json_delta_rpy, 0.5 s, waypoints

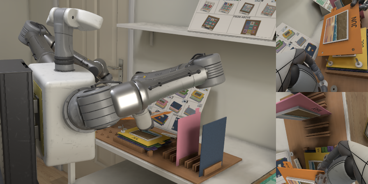R 466 193 174, 52 83 -22, 14 -34 -93, 0, tips 18 45 134, 24 57 135, 6 57 135, -11 54 131. L 439 473 137, 0 0 -100, -87 48 0, 4, tips 17 -36 122, 19 -65 124, 7 -48 72, -11 -45 64. Base. Camera -233 -1168 697, 41 87 -26, 91 -42 3

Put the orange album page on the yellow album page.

{"right": {"position": {"x": -1.1, "y": 0.0, "z": -47.6}, "rotation": {"roll": 13.1, "pitch": 3.6, "yaw": 2.2}, "thumb": {"thumb_x": 2.0, "thumb_y": 37.0, "thumb_z": -21.0}, "index": {"index_x": -4.0, "index_y": -23.2, "index_z": -12.1}, "middle": {"middle_x": -0.8, "middle_y": -10.3, "middle_z": -5.9}, "ring": {"ring_x": 0.2, "ring_y": -2.5, "ring_z": -1.3}}, "left": {"position": {"x": 0.0, "y": -0.1, "z": 0.0}, "grip": 0.00, "thumb": {"thumb_x": 0.0, "thumb_y": -4.1, "thumb_z": -1.0}, "index": {"index_x": 0.7, "index_y": 4.1, "index_z": -1.9}, "middle": {"middle_x": 0.0, "middle_y": -0.3, "middle_z": 0.6}, "ring": {"ring_x": 0.0, "ring_y": 0.1, "ring_z": 0.4}}, "base": {"forward": -0.1, "left": 0.0, "turn_left": 0.0}}
